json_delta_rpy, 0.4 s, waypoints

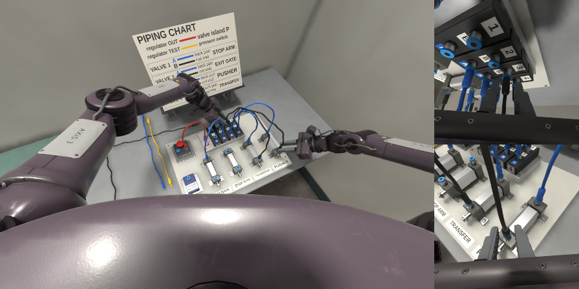R 448 -304 918, 25 68 -68, 94 -35 0, 24. L 594 -38 926, -7 -63 -77, 100 -9 -1, 24. Base. Head 0 62. Camera 122 -4 1564, 47 0 -88, 0 -100 0

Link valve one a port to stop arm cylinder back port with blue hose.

{"right": {"position": {"x": -36.2, "y": -19.5, "z": 49.7}, "rotation": {"roll": 0.0, "pitch": 0.0, "yaw": 3.0}, "grip": 0.25}, "left": {"position": {"x": 4.2, "y": 55.1, "z": 63.8}, "rotation": {"roll": 0.1, "pitch": -0.1, "yaw": -0.2}}, "head": {"pan": -0.1, "tilt": 0.0}}
